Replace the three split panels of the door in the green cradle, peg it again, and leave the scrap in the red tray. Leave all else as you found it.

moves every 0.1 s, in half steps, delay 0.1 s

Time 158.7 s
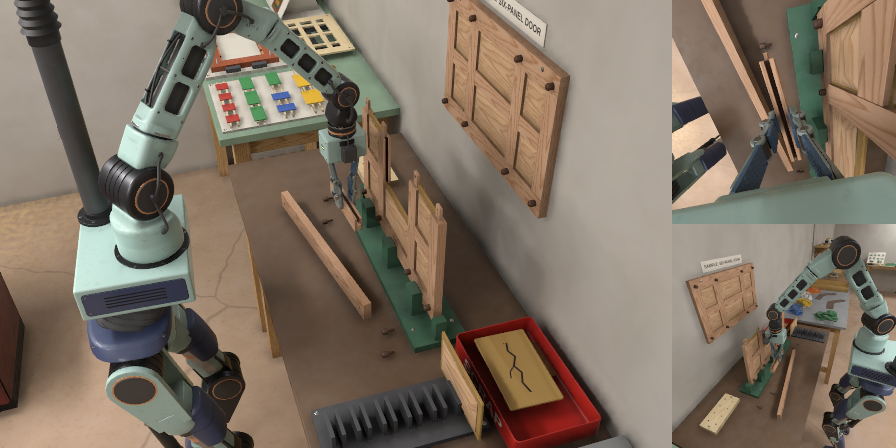C538 R493748597501600498594500534018e435620570

R515392491
R516396490499502502500
R520398488499504502500
R523396488500504500500
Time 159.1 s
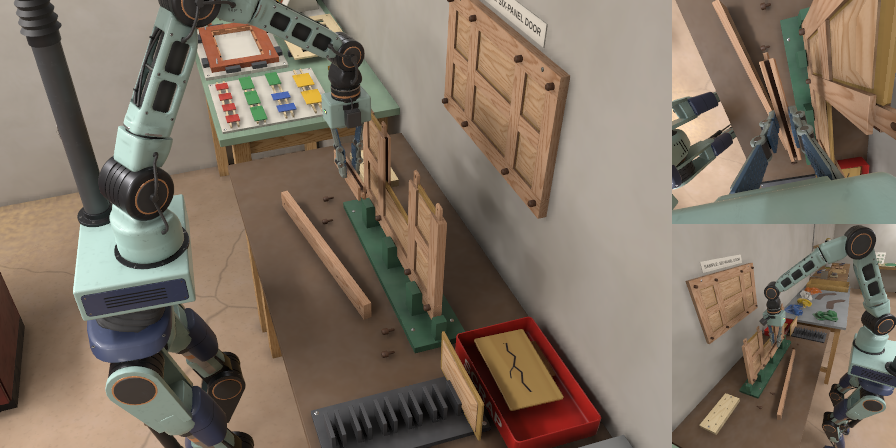C538 R496725595501600498595500532018e428613562

R527396486500504500500
R532402483
R541404479500504500500
R551416472
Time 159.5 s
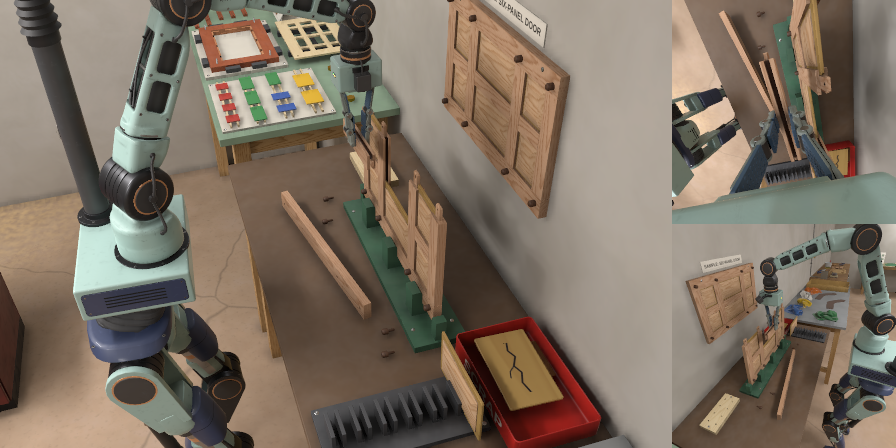C538 R503702591501600498596500529018e425610556

R564430467500502500500
R574464460
R576500459500502500500e551530513
R558532467
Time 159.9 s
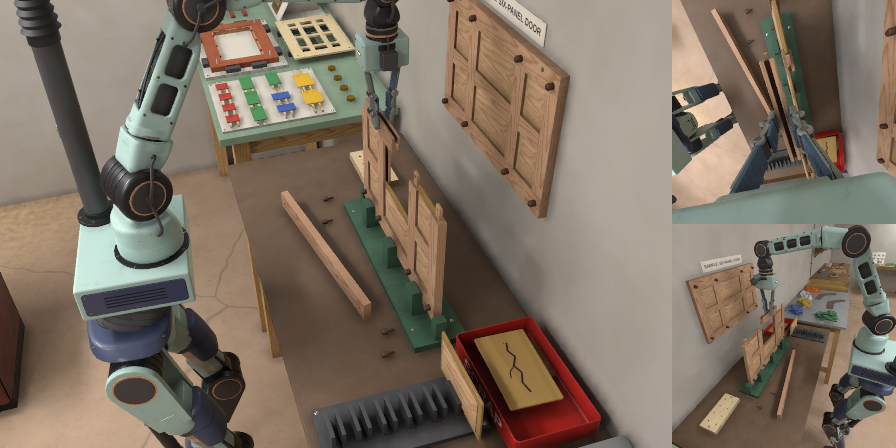C538 R516690583500600498596500527018e432613556

R536550481
R518552491
R504542498
R499524502500500500500
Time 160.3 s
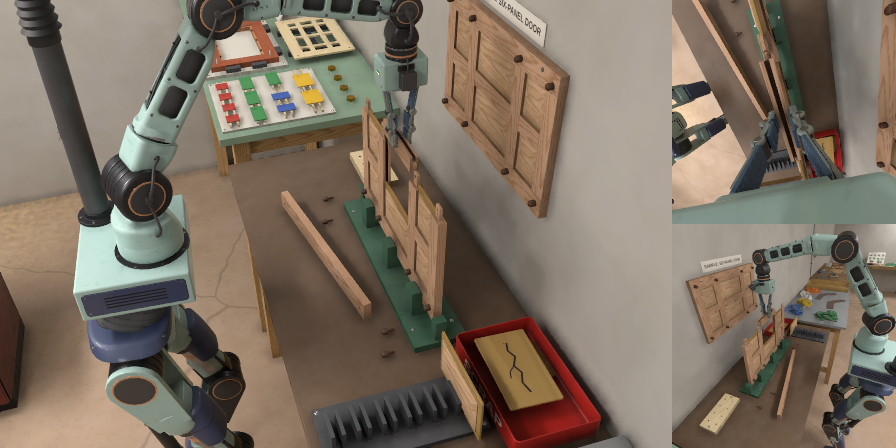C538 R523700579501600498596500527018e439617558

R499506502
hold
hold
R500504500
R499510502500500497500
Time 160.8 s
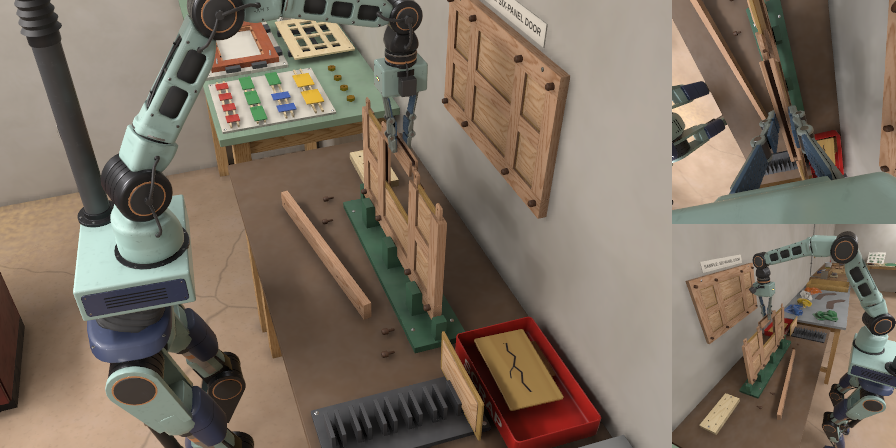C538 R523702579501600498596500527018e439617558

R499514502
R500514500
R501518498
R500516500
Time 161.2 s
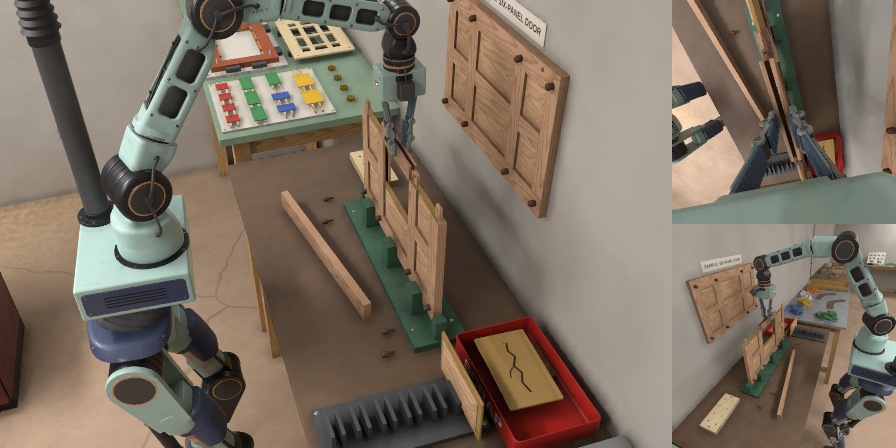C538 R523705580502600498596499527018e439617558

R500508500
hold
hold
R500514500
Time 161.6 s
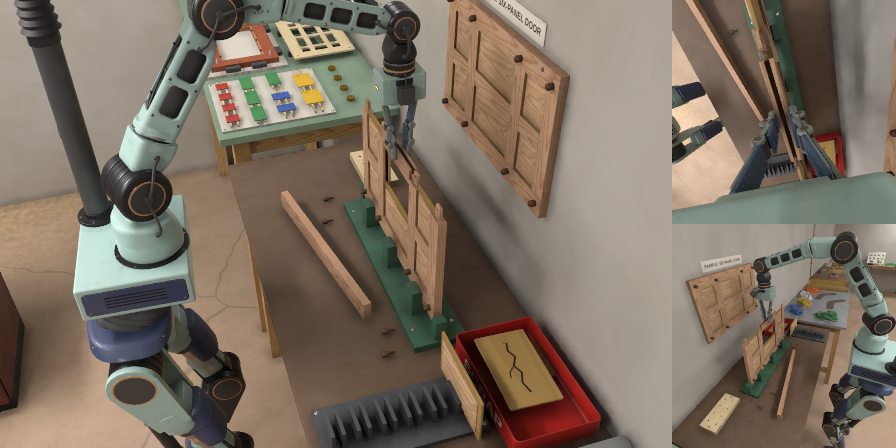C538 R523706580502600498596499527018e439618558

R500530500
R500550500
R500566500
R498578499
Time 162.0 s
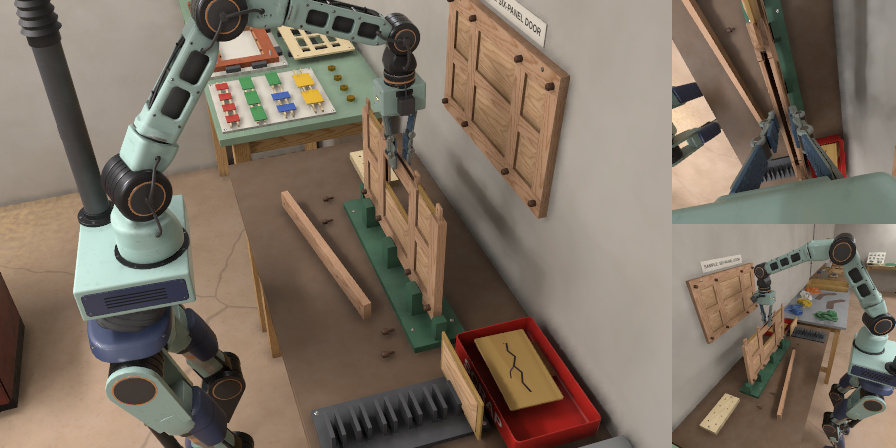C538 R523714580502600498596499527018e441619559

R500576500
R500568500
R500556500
R500540500
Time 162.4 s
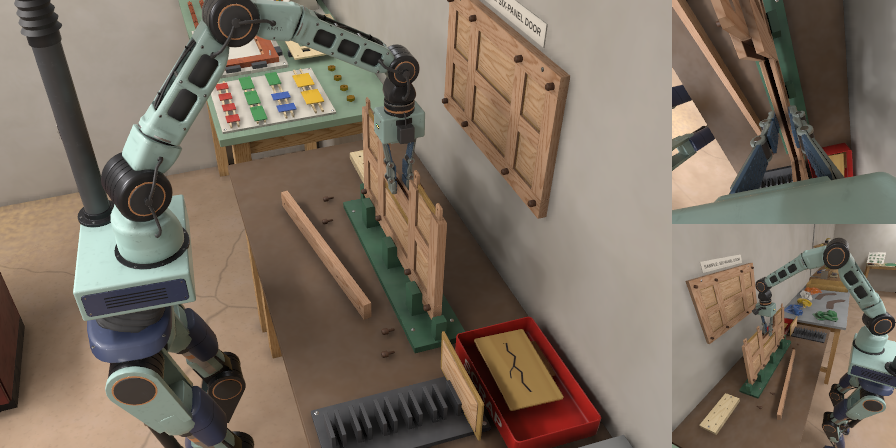C538 R523730580501600498596499527018e445622561

R500524500500500500520
R500512500
R500504500
hold
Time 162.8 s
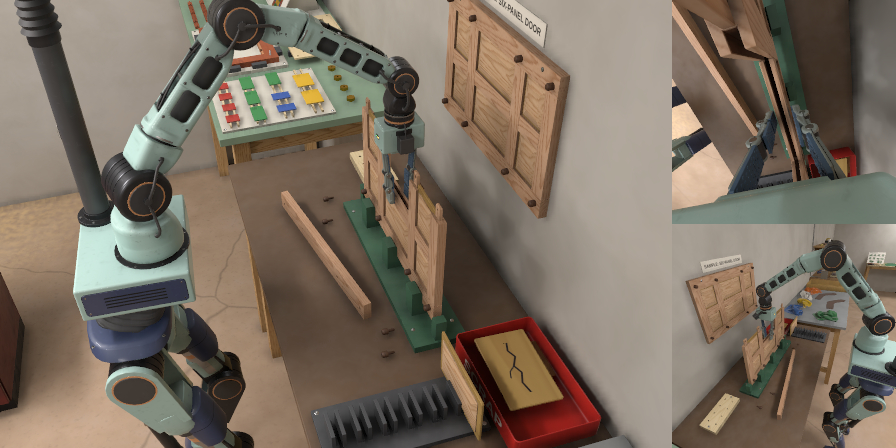C538 R523735580501600498596499527034e447625562

hold
hold
R500480500e490494502
R498458499500500500486e483484499
R490432487e471472484
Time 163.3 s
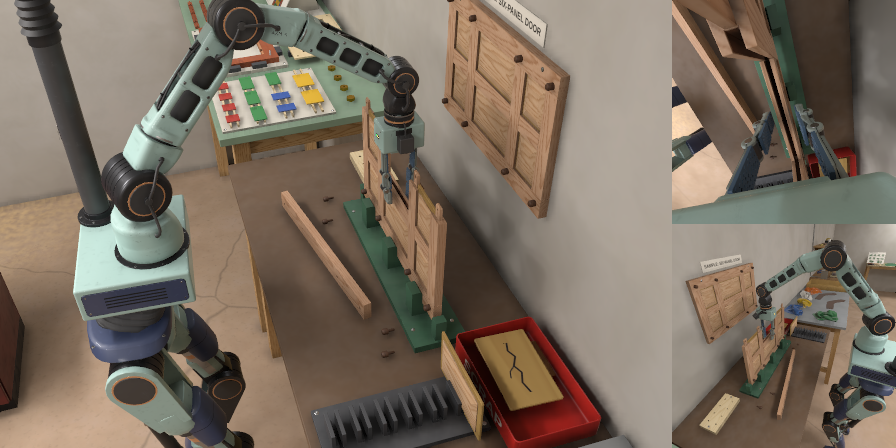C538 R523734580501600498596499527038e446624562

R481418469e460462473
R473418444
R467430424
R473454407
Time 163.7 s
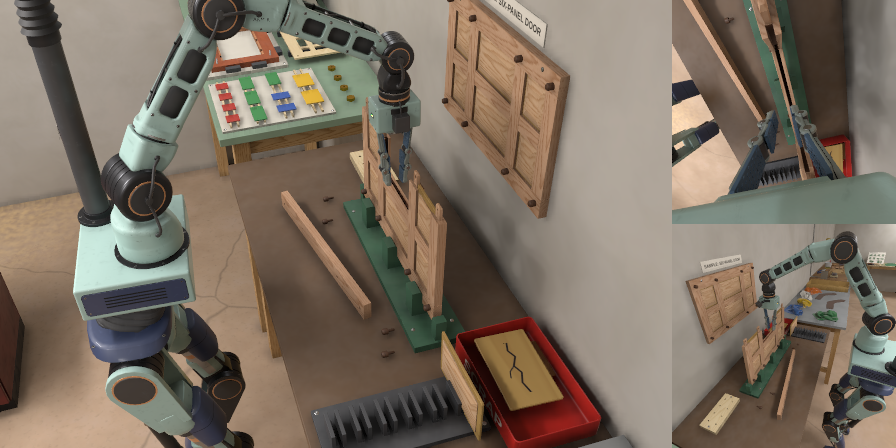C538 R520718573502600498596499527024e438616557

R481472397
R496490391
R508504393
R515516393
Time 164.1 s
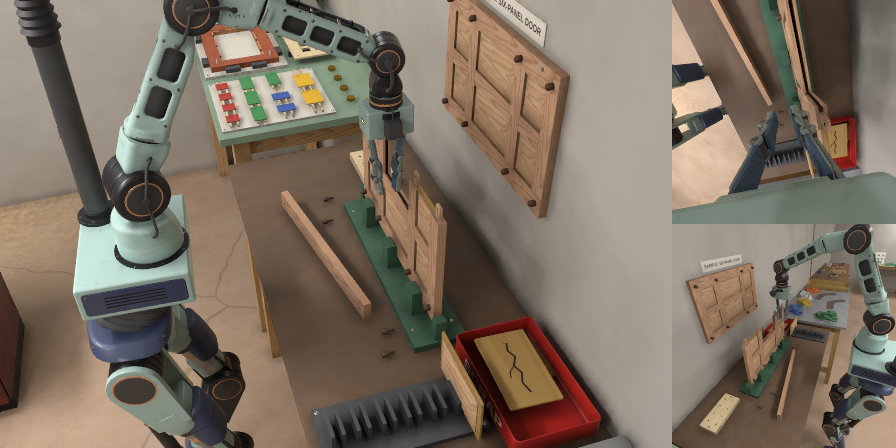C538 R515711551502600498596499527024e432610547

R524524393
R531528399
R537530398e549526481
R539532400e553530479
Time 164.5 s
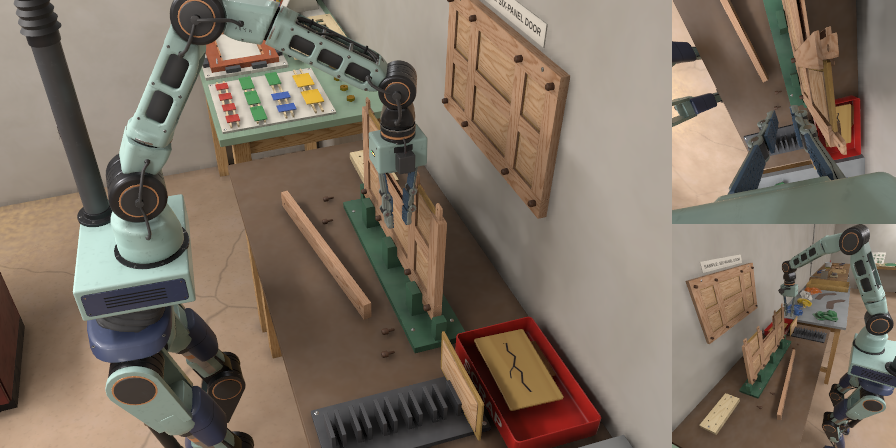C538 R520715528501600498596500527024e438612541

R540534404
R544536402
R545538408
R545540410
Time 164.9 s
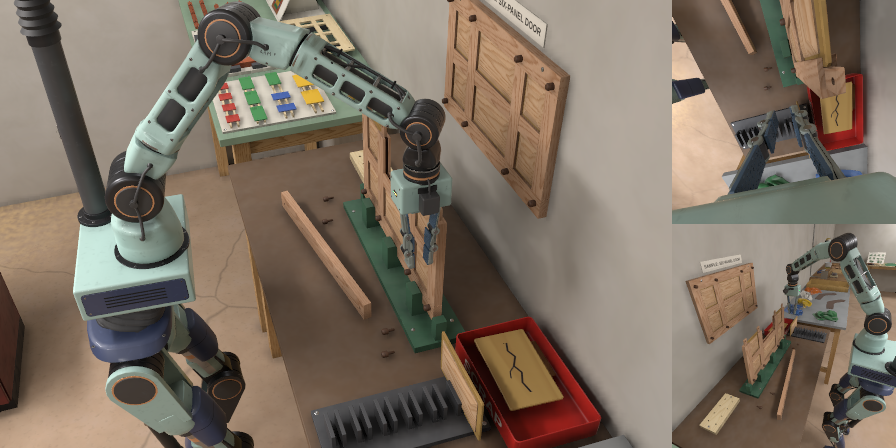C538 R528723507500600498596500527024e451620534

R544544412
R545552410498500499500
R545560418
R539570431498500499500e550572461
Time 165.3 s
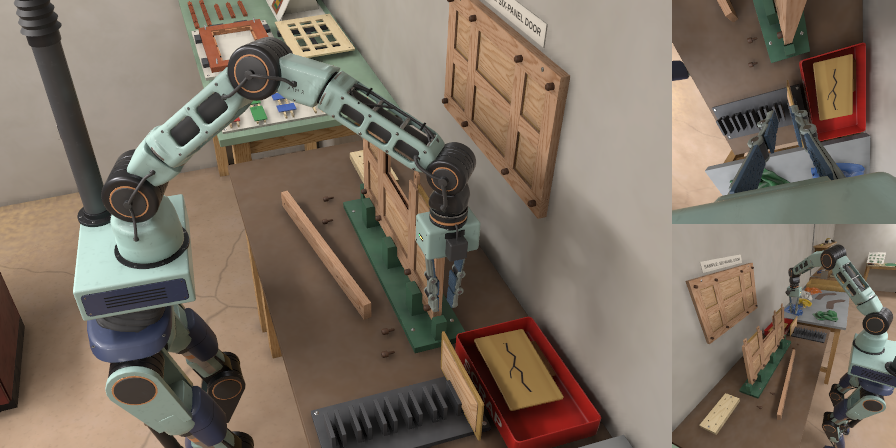C538 R538732487500600498596501527024e463632523

R532574446
R521566468
R510548485
R503524497
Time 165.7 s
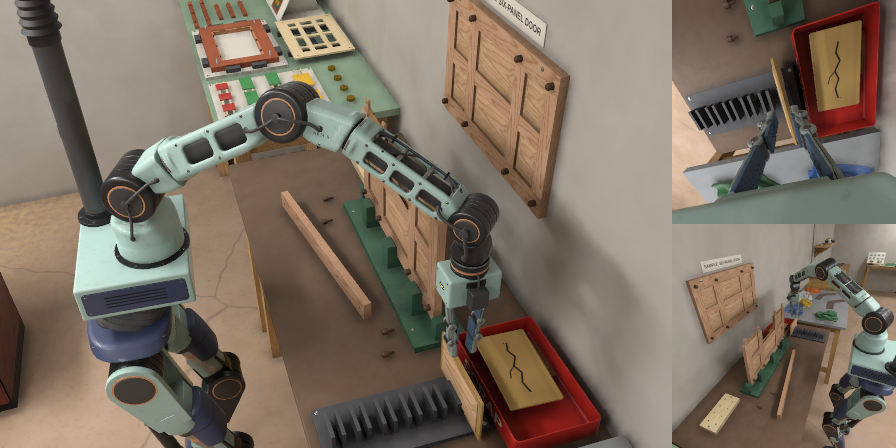C538 R544747474500600498596501527024e472647515

hold
R500500503
hold
R500502500
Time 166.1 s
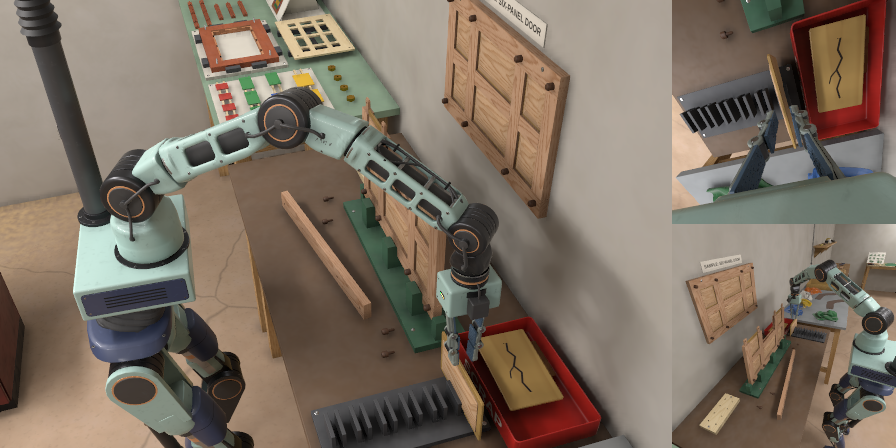C538 R545751474501600497596500527024e472648515

R500516500
R499532502
R499538502
R502532501
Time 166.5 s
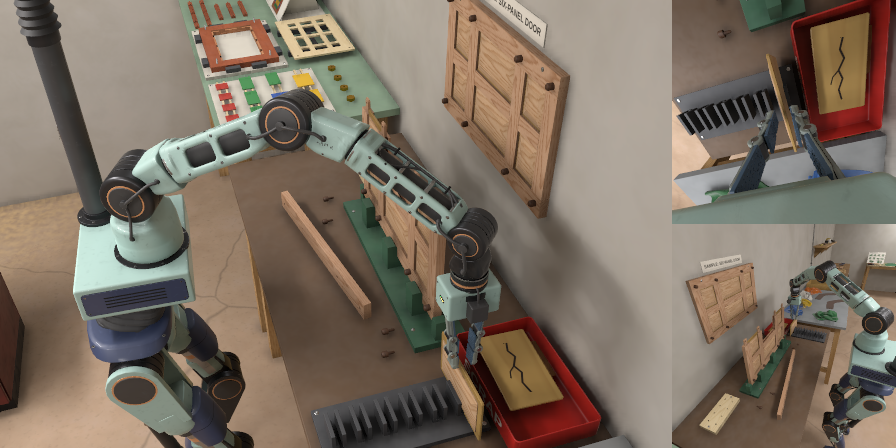C538 R545754474501600497596500527024e473650515

R500518500
R500506500
hold
R502500501500500500476
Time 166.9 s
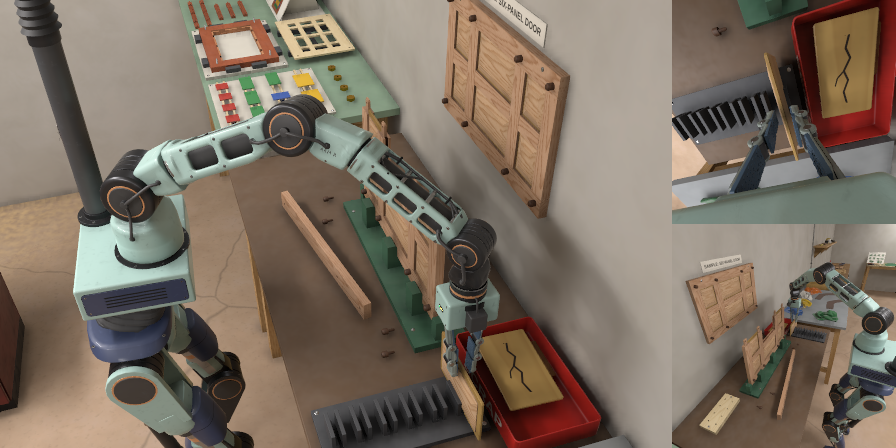C538 R545759474501600497596500527024e474652514

hold
hold
hold
hold
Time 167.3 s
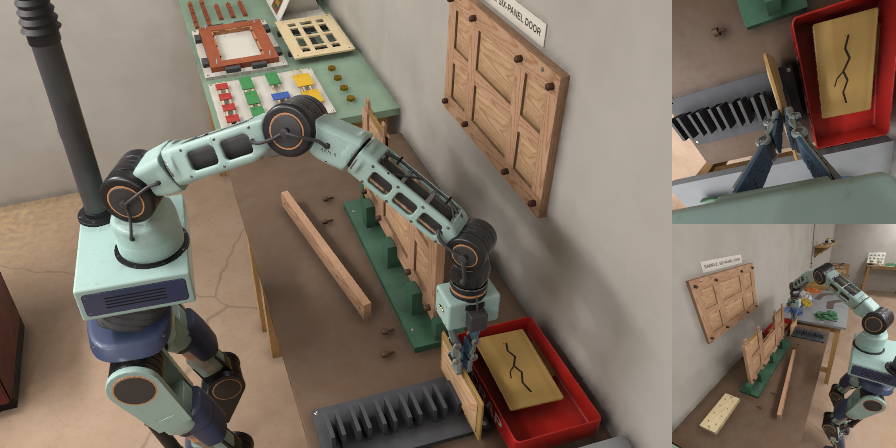C538 R545759474501600497596500527005e474652514

hold
hold
hold
R500480500
R499456502
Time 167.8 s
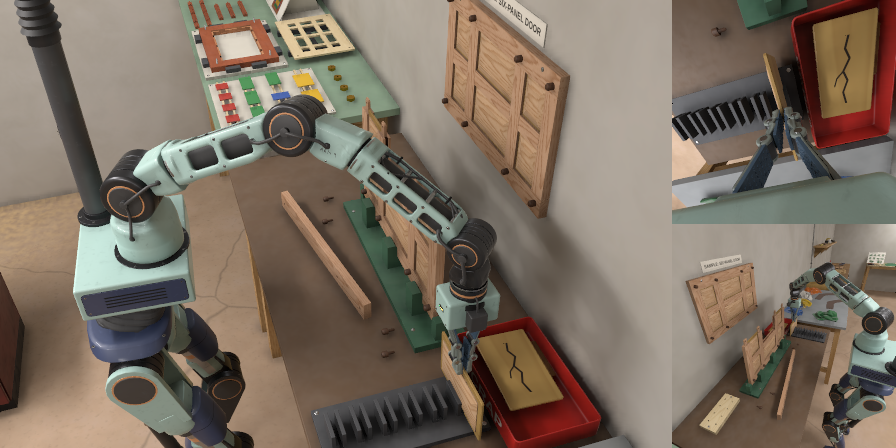C538 R545759474501600497596500527004e474652514

R497426503
R495408512
R491400529e474450528
R486402548
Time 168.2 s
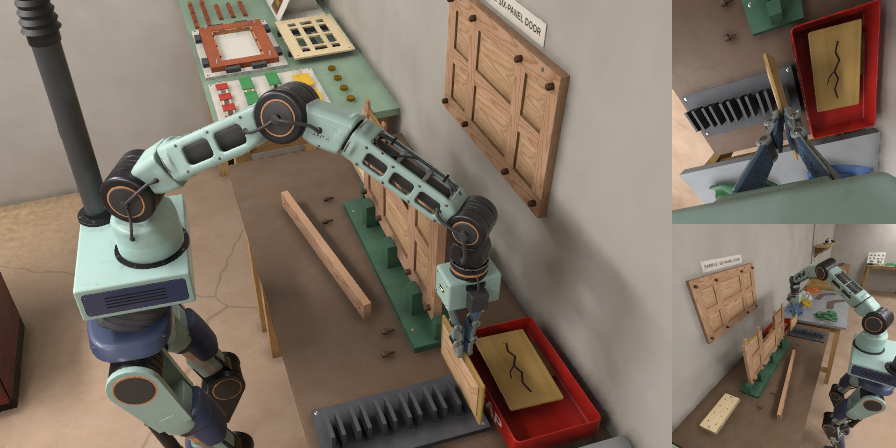C538 R544745475501600497596500527004e471645516

R479410563
R477418569
R475422575
R475426578
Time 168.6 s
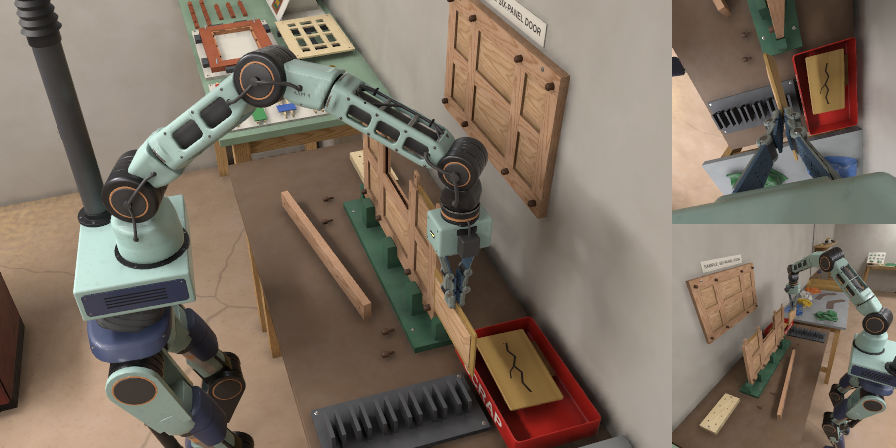C538 R541725488501600497596500527004e462632525

R475426578
R475428578
R475428581
R474428582
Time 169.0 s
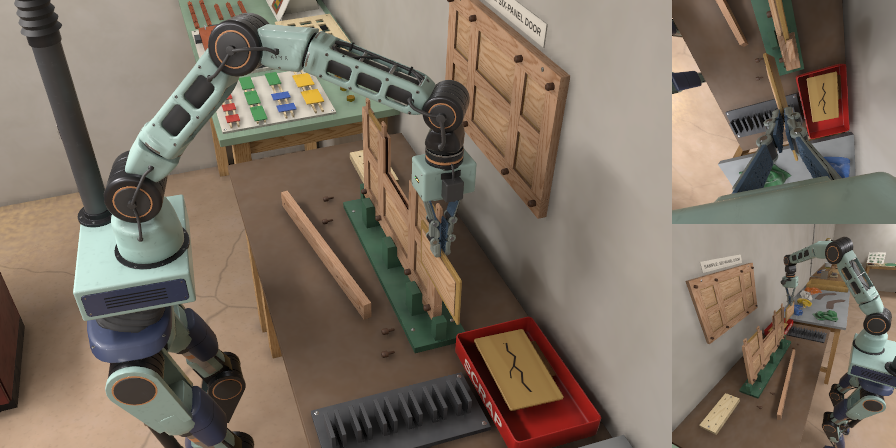C538 R535709505501600497596500527004e452622533

R475430583e462474534
R476432586
R477434587
R477436587
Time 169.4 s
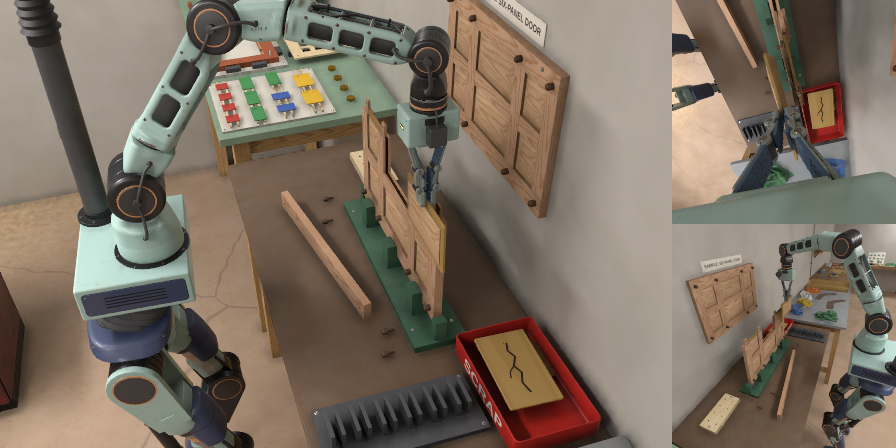C538 R530693523501600497596500527004e443615540

R480438590
R481442593
R484448595
R487454598
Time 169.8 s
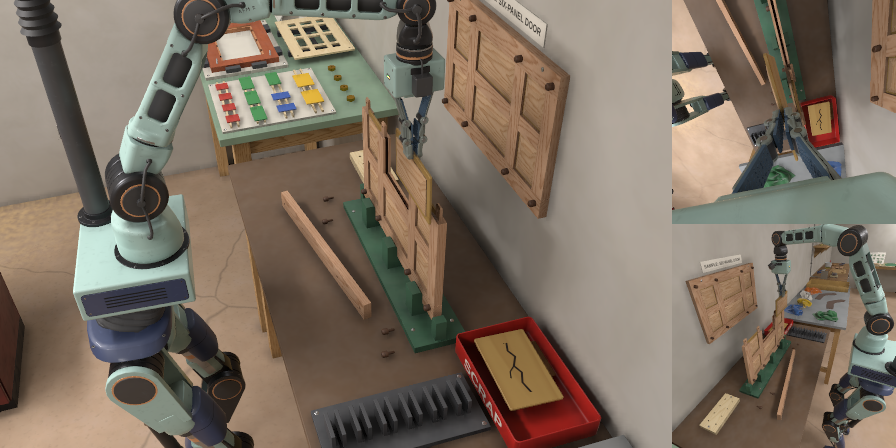C538 R526680543501600497596500527004e437612544

R490460603
R493468603
R497482601
R498500591
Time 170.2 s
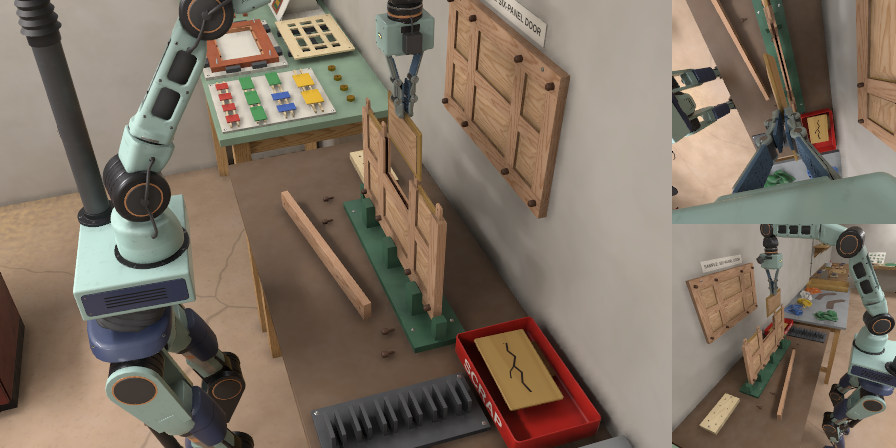C538 R523671565501600497596500527004e438614551

R499516564
R500524534
R501518511
hold
